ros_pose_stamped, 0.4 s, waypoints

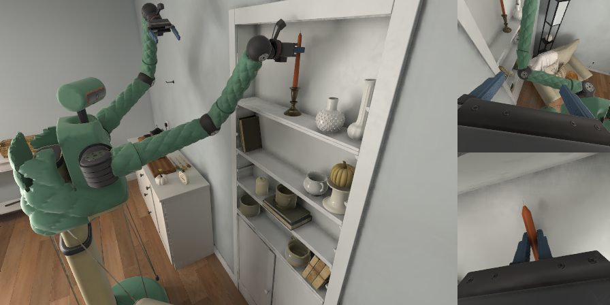R 883 -520 779, 100 6 -7, 6 -100 0, 14. L 528 47 826, 13 -78 -61, -99 -10 -7, 110. Camera 120 -1299 852, 43 79 -44, 87 -49 -2
right_pose: {position: {x: 0.8828, y: -0.5197, z: 0.7792}, orientation: {x: -0.732, y: -0.023, z: -0.681, w: 0.022}}
right_gripper: {position: 0.0143}
left_pose: {position: {x: 0.5281, y: 0.0471, z: 0.8259}, orientation: {x: 0.655, y: -0.612, z: 0.351, w: 0.272}}
left_gripper: {position: 0.1100}

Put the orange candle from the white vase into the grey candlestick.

right_pose: {position: {x: 0.8835, y: -0.5198, z: 0.7746}, orientation: {x: -0.732, y: -0.023, z: -0.681, w: 0.022}}
right_gripper: {position: 0.0000}
left_pose: {position: {x: 0.5282, y: 0.0471, z: 0.8259}, orientation: {x: 0.655, y: -0.612, z: 0.351, w: 0.272}}
